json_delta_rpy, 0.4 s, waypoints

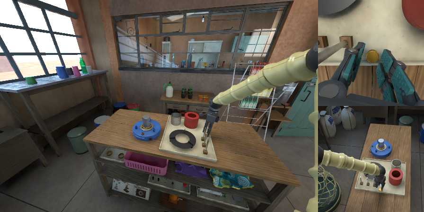R 746 -468 908, 3 5 -100, 79 -62 -1, 35. Camera 141 -13 1434, 89 -12 -44, -13 -99 0

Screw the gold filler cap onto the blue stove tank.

{"arm": {"position": {"x": 5.2, "y": 2.7, "z": -0.1}, "rotation": {"roll": -2.5, "pitch": 1.2, "yaw": 14.5}, "grip": 0.35}}
